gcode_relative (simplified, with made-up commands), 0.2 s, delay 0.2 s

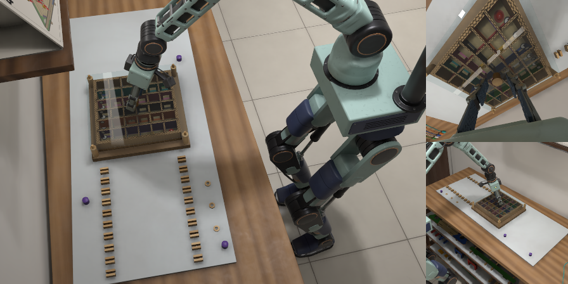R 624 -138 105, 27 -15 -95, 49 87 0, 50. Base. Camera 602 793 1231, -12 -54 -83, -97 22 0

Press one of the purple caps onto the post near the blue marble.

G91 G1 X-0.3 Y-1.4 Z17.7 A0.0 B0.0 C0.0 S50.4
